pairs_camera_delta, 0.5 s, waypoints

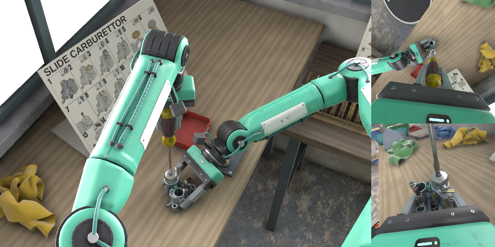R -26 179 1206, -72 70 2, -58 -61 54, 75. L -38 -1 1020, 0 64 77, -100 8 -6, 31. Base. Camera 1053, -1 -65 -76

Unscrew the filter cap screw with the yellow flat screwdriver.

R: position x=+0 y=+0 z=+0 rotation rx=+0.2 ry=-0.1 rz=+0.1 grip=-10 | L: position x=+0 y=+1 z=+2 rotation rx=+0.1 ry=+0.1 rz=-0.2 grip=-31 | base forward=+0 left=+0 turn_left=+0.0
